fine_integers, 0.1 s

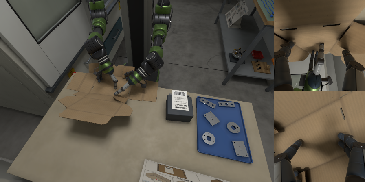R 557 -28 820, 20 -9 -98, -30 -95 2, 98, tips 0 -57 145, 12 56 147, -12 59 146. L 565 68 842, 4 -74 -68, 99 -7 14, 126, tips 0 73 146, 12 -73 146, -12 -83 140. Base. Camera 1015 300 1472, -55 -17 -82, -24 97 -4
55687,-2778,81981,30343,-4613,3340,9802,0,-5740,14524,1152,5644,14678,-1152,5901,14571,56486,6809,84236,18141,15857,-6566,12610,0,7282,14580,1152,-7323,14581,-1151,-8349,14014,0,0,0

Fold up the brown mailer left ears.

55541,-2881,81191,30254,-4572,3237,9752,0,-5778,14546,1152,5723,14675,-1151,5625,14667,56414,9616,85032,18101,15869,-6558,12610,0,7588,14430,1151,-7591,14479,-1151,-8276,14053,-15,7,2
